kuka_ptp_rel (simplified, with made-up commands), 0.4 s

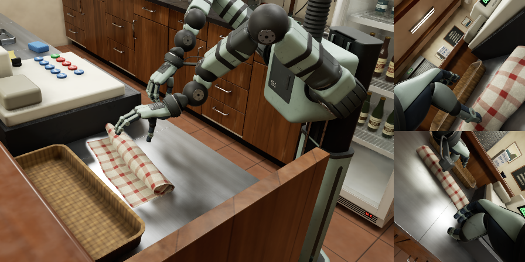R joints 133 37 57 121 48 5 -31, 485 -108 103, 0 1 -100, 91 41 0, 22, tips 13 22 104, 18 56 106, 3 57 105, -10 57 102. L joints 133 -2 37 107 51 35 20, 604 81 99, 49 7 -87, -87 -8 -49, 81, tips 13 10 103, 18 -87 105, 3 -89 106, -11 -90 103. Torso joints 709. Base. Camera 721 949 632, -28 -81 -51, -96 29 7

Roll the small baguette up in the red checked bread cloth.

R: PTP_REL {A1 -0.12, A2 -0.11, A3 -0.03, A4 -0.21, A5 -0.06, A6 -0.04, A7 -0.09}
R: GRIP(22.0)
L: PTP_REL {A1 1.06, A2 -2.31, A3 2.43, A4 4.48, A5 5.59, A6 0.37, A7 7.30}
